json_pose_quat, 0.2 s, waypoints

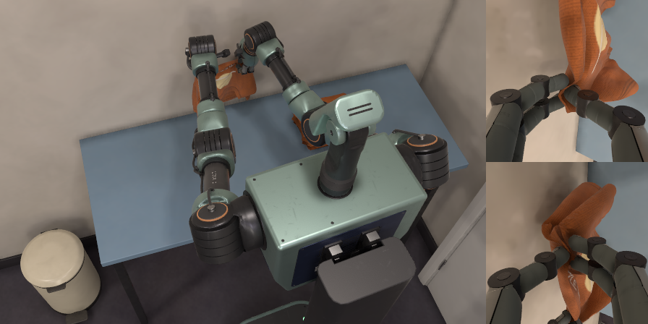R 761 -78 318, 47 6 -88, -88 6 -47, 0, tips 0 -6 143, 12 9 145, -12 10 145. L 770 46 319, 46 -12 -88, -88 6 -47, 0, tips 0 6 143, 12 -6 145, -12 -7 145. Base. Camera -391 372 1616, 51 -20 -84, -36 -93 1
{"right": {"position": [0.761, -0.078, 0.318], "rotation": [0.197, -0.668, 0.702, -0.148], "gripper": 0.000, "thumb": [0.000, -0.006, 0.143], "index": [0.012, 0.009, 0.145], "middle": [-0.012, 0.010, 0.145]}, "left": {"position": [0.770, 0.046, 0.319], "rotation": [0.133, -0.654, 0.716, -0.206], "gripper": 0.000, "thumb": [0.000, 0.006, 0.143], "index": [0.012, -0.006, 0.145], "middle": [-0.012, -0.007, 0.145]}, "base": [0.000, 0.000, 0.000]}

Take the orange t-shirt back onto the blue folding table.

{"right": {"position": [0.761, -0.079, 0.298], "rotation": [0.198, -0.668, 0.702, -0.149], "thumb": [0.000, 0.011, 0.133], "index": [0.012, -0.006, 0.138], "middle": [-0.012, -0.005, 0.138]}, "left": {"position": [0.769, 0.046, 0.298], "rotation": [0.132, -0.654, 0.716, -0.205], "thumb": [0.000, -0.011, 0.133], "index": [0.012, 0.008, 0.138], "middle": [-0.012, 0.007, 0.138]}}
